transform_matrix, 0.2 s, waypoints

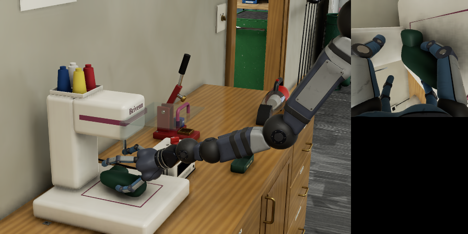R 551 324 124, 81 36 -47, -59 51 -63, 107, tips 0 -74 147, 49 -6 149, -5 49 149, -74 0 147. Base. Camera -768 1136 807, 75 -58 -31, -61 -80 1
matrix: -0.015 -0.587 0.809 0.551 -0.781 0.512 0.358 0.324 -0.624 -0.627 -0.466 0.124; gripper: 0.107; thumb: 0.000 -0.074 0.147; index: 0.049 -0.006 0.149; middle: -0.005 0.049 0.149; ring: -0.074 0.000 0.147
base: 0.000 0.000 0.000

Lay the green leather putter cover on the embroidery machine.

matrix: -0.028 -0.585 0.811 0.551 -0.780 0.519 0.348 0.325 -0.625 -0.623 -0.471 0.120; gripper: 0.093; index: 0.033 0.005 0.147; middle: 0.006 0.032 0.147
